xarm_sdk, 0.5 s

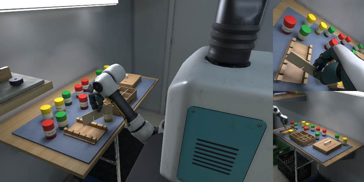R 449 -257 143, 1 0 -100, 96 -29 1, 0, tips 15 39 124, 24 52 125, 6 52 125, -10 42 57, -21 40 51. Base. Camera 18 315 603, 34 -82 -46, -92 -39 1
arm.set_servo_cartesian([448.8, -257.5, 143.3, 179.5, -0.2, 73.3])
arm.set_gripper_position(0)
arm.move_thumb(14.7, 38.7, 123.6)
arm.move_index(23.5, 52.0, 125.0)
arm.move_middle(5.7, 52.0, 125.3)
arm.move_ring(-9.9, 41.7, 56.7)
arm.move_little(-21.2, 40.4, 51.5)
base.move(0.0, 0.0, 0.0)

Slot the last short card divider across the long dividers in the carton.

arm.set_servo_cartesian([465.8, -316.5, 156.7, 178.9, 0.3, 51.4])
arm.set_gripper_position(1)
arm.move_thumb(16.4, 51.0, 118.9)
arm.move_index(22.0, 45.7, 122.5)
arm.move_middle(5.2, 45.6, 121.7)
arm.move_ring(-10.3, 42.5, 55.5)
arm.move_little(-21.2, 41.3, 51.2)
base.move(0.0, -0.2, 0.0)
